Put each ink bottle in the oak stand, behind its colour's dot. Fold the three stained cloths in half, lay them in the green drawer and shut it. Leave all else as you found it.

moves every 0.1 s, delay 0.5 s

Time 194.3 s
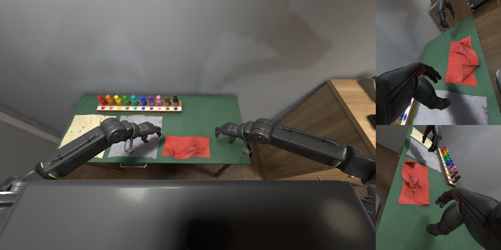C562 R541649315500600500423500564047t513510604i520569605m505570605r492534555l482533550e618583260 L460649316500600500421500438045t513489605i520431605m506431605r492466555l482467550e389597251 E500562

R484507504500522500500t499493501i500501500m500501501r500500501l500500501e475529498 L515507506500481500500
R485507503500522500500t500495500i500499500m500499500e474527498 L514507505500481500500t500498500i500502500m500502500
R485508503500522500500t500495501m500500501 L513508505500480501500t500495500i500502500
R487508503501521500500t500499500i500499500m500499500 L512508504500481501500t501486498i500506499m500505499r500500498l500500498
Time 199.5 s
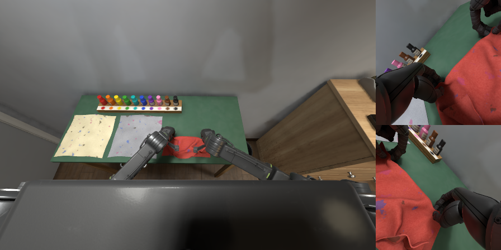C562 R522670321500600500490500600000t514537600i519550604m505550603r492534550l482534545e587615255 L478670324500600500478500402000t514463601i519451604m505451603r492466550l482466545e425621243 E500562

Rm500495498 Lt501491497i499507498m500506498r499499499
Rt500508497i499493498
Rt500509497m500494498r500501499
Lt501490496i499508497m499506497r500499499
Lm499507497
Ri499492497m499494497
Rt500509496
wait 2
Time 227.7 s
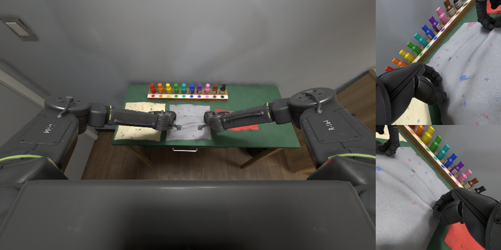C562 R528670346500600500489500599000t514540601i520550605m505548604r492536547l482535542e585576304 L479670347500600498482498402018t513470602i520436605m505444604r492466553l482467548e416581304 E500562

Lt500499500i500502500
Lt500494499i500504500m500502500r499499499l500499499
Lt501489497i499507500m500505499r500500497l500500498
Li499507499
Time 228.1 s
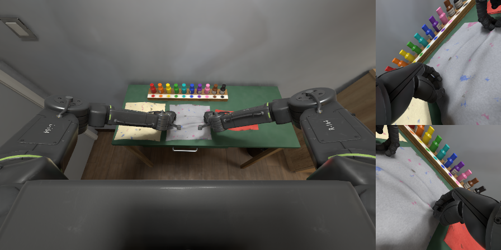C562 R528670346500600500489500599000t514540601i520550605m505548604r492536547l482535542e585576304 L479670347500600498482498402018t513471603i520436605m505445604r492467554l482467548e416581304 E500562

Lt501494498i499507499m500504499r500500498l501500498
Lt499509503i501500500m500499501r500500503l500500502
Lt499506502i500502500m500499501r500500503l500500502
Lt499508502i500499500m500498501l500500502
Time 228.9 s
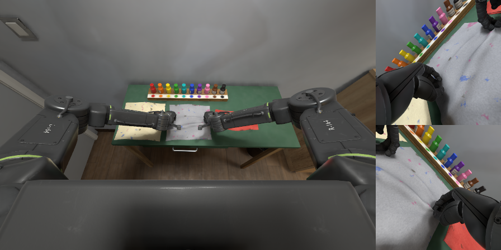C562 R528670346500600500489500599000t514540601i520550605m505548604r492536547l482535542e585576304 L479670347500600498482498402013t513467603i520436605m505449604r492466554l482467549e416581304 E500562

Ll501500498
Lt500499500r500500498
Lr500500498l500500498
Lt499510503i500500501m500496502r500500504l500501503
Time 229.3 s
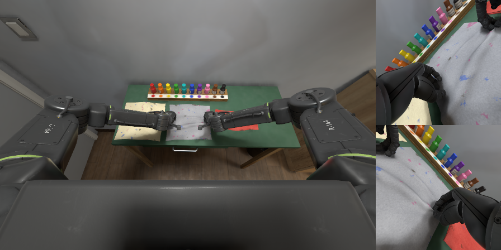C562 R528670346500600500489500599000t514540601i520550605m505548604r492536547l482535542e585576304 L479670347500600498482498402011t513466603i520436605m505450604r492466554l482467549e416581304 E500562

Lt499506502i500502500m500499501r499500503
Lt500499500i500505500m500501500r499499500l500500501
Lt501493498i500506499m500504499r500500497l500500498
Lm500503499
Lt499507502i500501500m500497501r500500503l500500502
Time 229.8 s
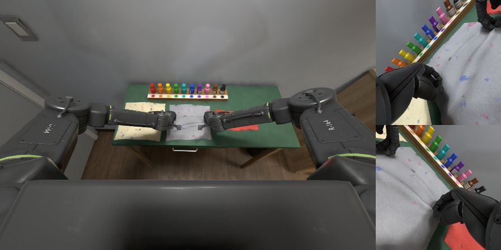C562 R528670346500600500489500599000t514540601i520550605m505548604r492536547l482535542e585576304 L479670347500600498482498402004t514461601i520436605m505453603r492467551l483467546e416581304 E500562

Lt499504502i499503500m500499501r500499503
Lt499507502i500500501m500498501r500499503
Lt500499500i500503500m500501500
Lt501494498i500506499m500503499r500500498l500500498
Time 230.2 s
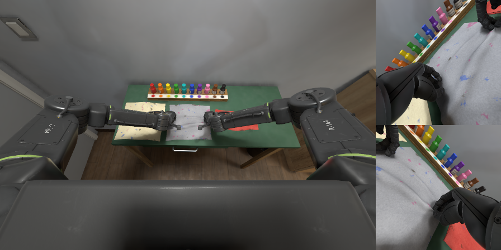C562 R528670346500600500489500599000t514540601i520550605m505548604r492536547l482535542e585576304 L479670347500600498482498402005t514462602i520436605m505454603r492466552l482467547e417581304 E500562

Lt501491497i499507499m500504498l501500498
Ll501500498
Lm500502499r500500498l501500498
Lt499509503i500500501m500497502r500500502l500500502
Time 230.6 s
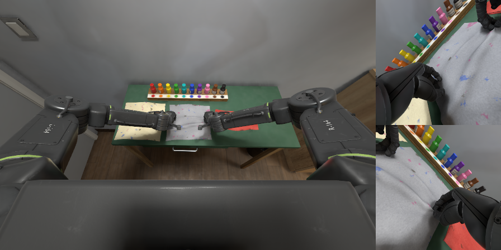C562 R528670346500600500489500599000t514540601i520550605m505548604r492536547l482535542e585576305 L479670347500600498482498402011t513468603i520436605m505452604r492466555l482467550e416581304 E500562

Lt499505502i500503500m500499501
Lt500498499i500505499m500502499r499500500l500499500
Lt500506501i500503500m500497501r500500501l500500501
Lt500504501i500501500m500498501r500500501
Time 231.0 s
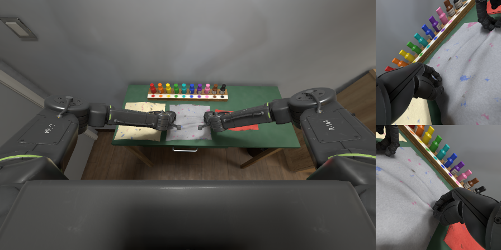C562 R528670346500600500489500599000t514540601i520550605m505548604r492536547l482535542e585576304 L479670347500600498482498402002t514461601i520436605m505455603r492466553l483467547e416581304 E500562

Lt500499500i500503500m500501500r500500501l500500501
Lt500492497i499506499m500504498r500500498l500500498
Lt501490497i499507499m500505498
Lr500500498l501500498
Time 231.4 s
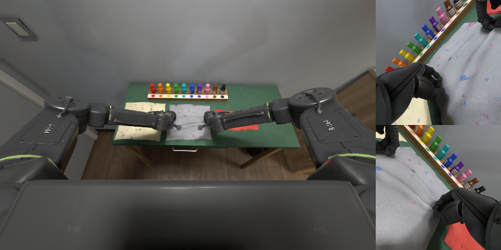C562 R528670346500600500489500599000t514540601i520550605m505548604r492536547l482535542e585576304 L479670347500600498482498402007t513464603i520436605m505454604r492466554l482467548e417581304 E500562

Lt500496499r500500498l501499498
Lr500500498
Lr500500498l500500498
Lt499506502i500501500m500499501r500500504l500501504
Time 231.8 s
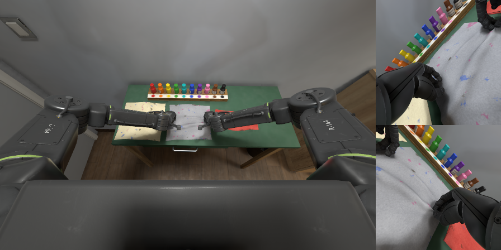C562 R528670346500600500489500599000t514540601i520550605m505548604r492536547l482535542e585576304 L479670347500600498482498402003t513462602i520436605m505455603r492466553l482467548e416581304 E500562

Lt499501501i500503500m500501500r500500503l500501503
Lt500496499i500506500m499503499r500499500l500499500
Lt500494497i500507499r500500498l500500498
Lt499505501i500501500m500499501r500500502l500500502
Lt499502501i500503500m500501500r500500502l500500502
Lt500497499i499505499m500503499r500499499l500499500
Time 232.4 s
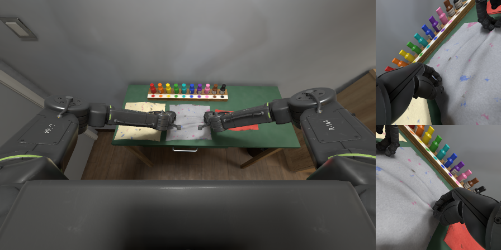C562 R528670346500600500489500599000t514540601i520550605m505548604r492536547l482535542e585576304 L479670347500600498482498402005t514463603i520436605m505455604r492466553l482467548e416581304 E500562

Lt501492497i499506499m500504498r500500497l501500498
Ll501500498
Lt500495498r500500498l500500498
Lr500500498l500500498
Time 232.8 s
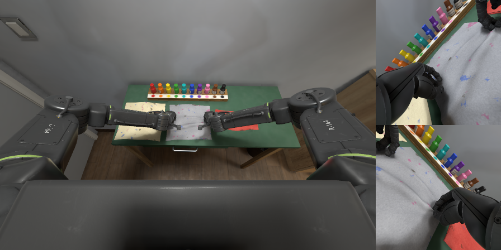C562 R528670346500600500489500599000t514540601i520550605m505548604r492536547l482535542e585576304 L479670347500600498482498402005t513463603i520436605m505455604r492466554l482467549e416581304 E500562

Lr499500498l500500498
Lr499500498
Lr500500498l500499498
Lr500499498
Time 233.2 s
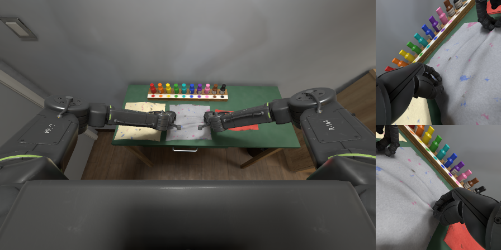C562 R528670346500600500489500599000t514540601i520550605m505548604r492536547l482535542e585576304 L479670347500600498482498402000t514459601i520436605m505457604r492466551l482467546e416581304 E500562

hold
Ll500499499
Lr500499499
hold
Lr500499499
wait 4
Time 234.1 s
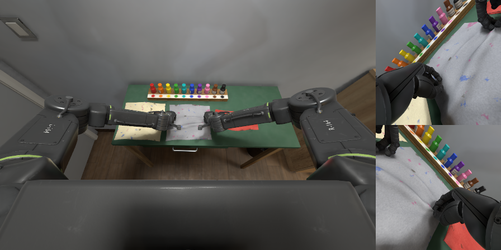C562 R528670346500600500489500599000t514540601i520550605m505548604r492536547l482535542e585576304 L479670347500600498482498402000t515458601i520436605m505457604r492464547l482465543e416581304 E500562

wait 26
Lt498505503i500499500m500502501r500502509l501502507
hold
Lt498503503m500503501
Lt499499501m500505500
Lt499496500m501500500
Lt499496498i500502500m500502498
Lt500491497i500506500m499506498r500500498l500500499
Lt500488495i499508499m499508497l500500498
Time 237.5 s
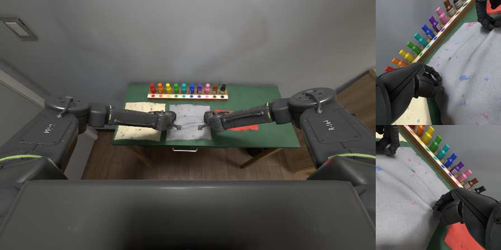C562 R528670346500600500489500599000t514540601i520550605m505548604r492536547l482535542e585576304 L479670347500600498482498402004t514463604i520435605m505457605r492466555l482467549e417581304 E500562

Lr500500497
Ll501500498
Lt497507502i500499500m500500501r500500502l500500502
Lt497507502i500500501m500499501
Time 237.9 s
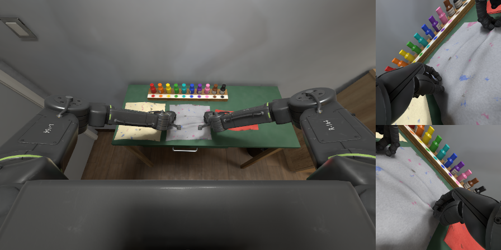C562 R528670346500600500489500599000t514540601i520550605m505548604r492536547l482535542e585576304 L479670347500600498482498402000t515459604i520435605m505458605r492466555l482467550e417581304 E500562

Lt498501500i500503500m500501500r500500501l500500501
Lt499494497i500506499m500502498r500500498l500500498
Lt499493497m500502498
L500501498t499490495i499509499m499504497r500500498l500500498
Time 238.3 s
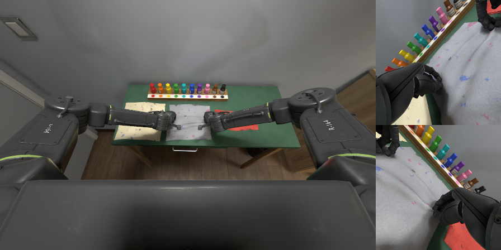C562 R528670346500600500489500599000t514540601i520550605m505548604r492536547l482535542e585576304 L479670347500600498482498402000t516454602i519436605m505463604r492466553l483467548e417581304 E500562

L500497497t499487493i499510499m499506497r500500498l501500498
L500494497501500500500r500500498
L500492498505500500500t499489495i500506499m499506497r500500498l500499498
L499493499507500499500t499495497i500505499m500501499l500500499
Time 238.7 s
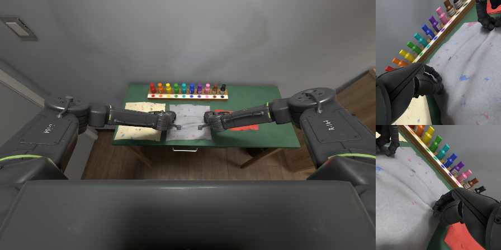C562 R528670346500600500489500599000t514540601i520550605m505548604r492536547l482535542e585576304 L479670347500600498482498402000t516454602i520436605m505464603r492466553l482467548e417581304 E500562

Lt498512504i500499500m501487504r500500501l500500501
L500498499t498530506i500493501m501473506r500500504l500500503
Lt497539505i500491501m501465505r500500503l500501503
Lt498531502m501475501l500500501
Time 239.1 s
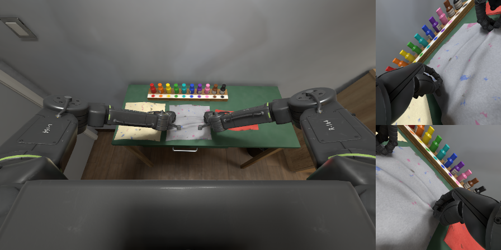C562 R528670346500600500489500599000t514540601i520550605m505547604r492536547l482535542e585576304 L479668346500600500482500402000t515448599i519442605m504468601r492466551l483467546e416581304 E500562

Lr500500502l500500501
Lm500497499l500500502
hold
hold
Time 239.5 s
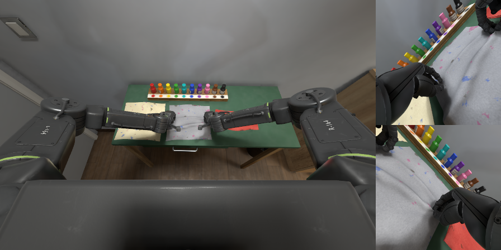C562 R528670346500600500489500599000t514540601i520550605m505547604r492536547l482535542e585576304 L479667347501600504482504402020t514472605i520436605m505444606r492466553l482467548e415581303 E500562

hold
hold
hold
L500500497t500503500i500497500m500497500e502498502
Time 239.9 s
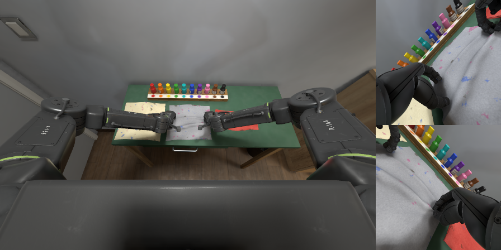C562 R528670346500600500489500599000t514540601i520550605m505547604r492536547l482535542e585576304 L479667346501600504482504402043t513488604i520433606m505433605r492467555l482467550e415581303 E500562

L500501495i500498500m500498500
L500502494t500504500i500497500m500497500
L500503495t500502500
L499504497
L500504499
L500504499
L500504499
hold
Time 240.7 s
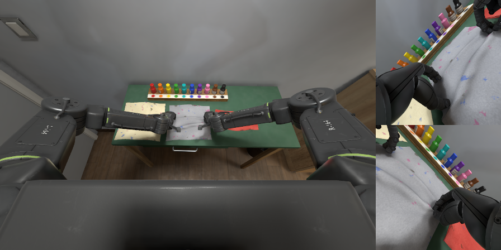C562 R528670346500600500489500599000t514540601i520550605m505547604r492536547l482535542e585576304 L479668345501600504482504402049t513492604i520430606m505430605r492467555l482467550e415581303 E500562

hold
hold
Lt500499501i500502500m500502500
Lt500491500i500503500m500504500l500500499
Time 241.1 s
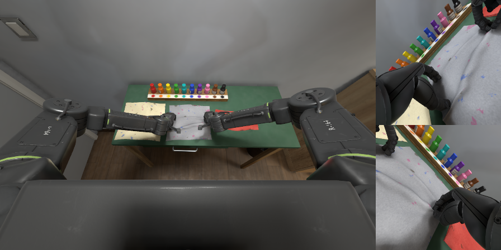C562 R528670346500600500489500599000t514540601i520550605m505547604r492536547l482535542e585576304 L479670345501600504482504402050t513492604i520429606m505429605r492467555l482467550e415582302 E500562

Lt501482498i500508499m500508498r500500498l500500498
Lt502476496i499510499m500510498l501500498
R500500500 Lt502476495i499509498m500509498r500500497l501500498
Lt500506501i500496501m500496502r500500502l500500502
L500500500501500500500t499517503i501493501r500500502l500500502
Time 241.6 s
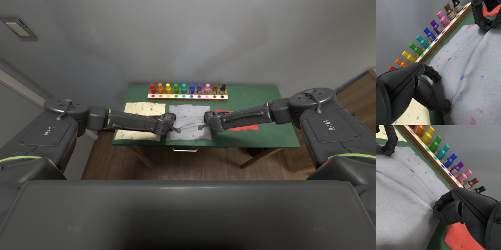C562 R528670347500600500489500599000t514540601i520550605m505547604r492536547l482535542e585576305 L479670345501600503482504402049t512492604i520430606m505430605r492467555l482467550e415582303 E500562

Lt499518503i501491502
Lt499516501i501497500
Lt499516501
R500499499 L500499499t499516501i500501500
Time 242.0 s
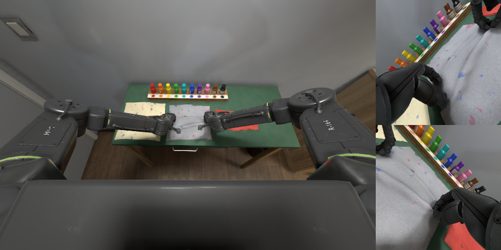C562 R528670347500600500489500599000t514540601i520549605m505547604r492536547l482535542e585576305 L479670345501600504482504402017t514470601i519441604m505441603r492467553l483467548e415583302 E500562

Lt500516501i500501500
Lt500514500
hold
Lt500506500
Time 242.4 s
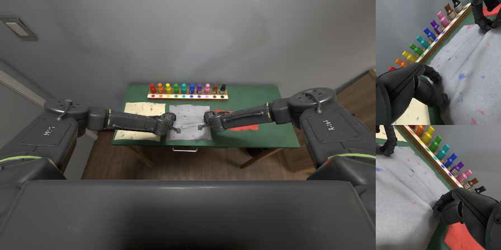C562 R528670346500600500489500599000t514540601i520549605m505547604r492536547l482535542e585576304 L479670345501600504482504402036t513481604i520433606m505433606r492467555l482467550e415582302 E500562

Lt500502500
Lt500501500
Lt500499500
Lt500498500
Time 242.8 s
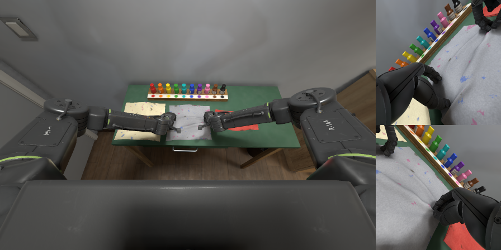C562 R528670346500600500489500599000t514540601i520549605m505547604r492536547l482535542e585576304 L479669345501600504482504402048t513494605i520434606m505433606r492467555l482467550e415582302 E500562

Lt500497500
Lt499498500i500497500m500498500
L500501500500500500500
L500502500498500501500t499497500
L500503500
Lt500498500
Lt500491500i499504500m500505499
Lt501483498i499508499m500508498r500500498l500500498
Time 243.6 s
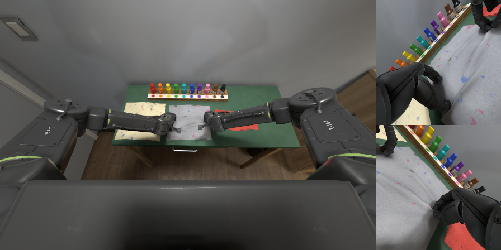C562 R528669347500600500489500599000t514540601i520549605m505547604r492536547l482535542e585576304 L479670345501600504482504402050t513494605i520432606m505432606r492467555l482467550e415582303 E500562

Lt501475496i499512498m500512497
Lt502474496i499510498m500510498r500500497
L500501501t502479496i500509499m499509499l501500498
Lt501491499r500500498
